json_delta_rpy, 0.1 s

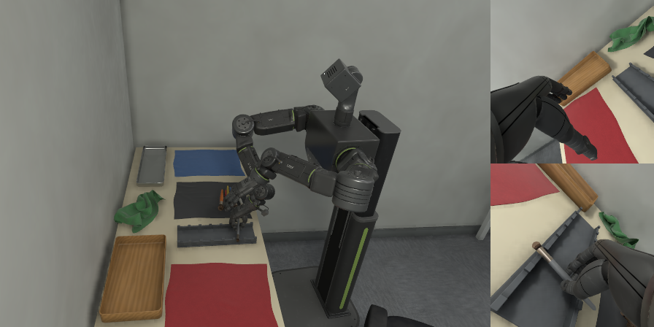R 428 15 31, 0 0 -100, 100 -7 0, 5, tips 13 29 104, 17 48 106, 3 45 106, -10 44 102, -24 42 92. L 470 181 289, 0 0 -100, -100 0 0, 81, tips 13 10 103, 18 -89 104, 3 -90 105, -11 -90 102, -24 -88 86. Base. Camera 730 1151 1069, -22 -82 -52, -97 22 7

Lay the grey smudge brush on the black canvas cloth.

{"right": {"position": {"x": 0.1, "y": -0.2, "z": 8.1}, "grip": 0.00}}
